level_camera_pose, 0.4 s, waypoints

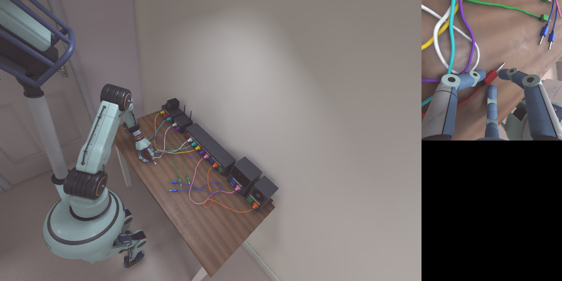R -207 1069 775, 49 79 -36, -22 -29 -93, 27, tips 0 -21 146, 19 11 146, -19 12 146. Base. Camera 1889, 13 72 68, 98 -18 0
R448767444549579464478471407027t500500500i500500500m500500500 B500500500

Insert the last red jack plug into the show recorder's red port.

R448768443548580464478471407000t500513496i485491494m515490494
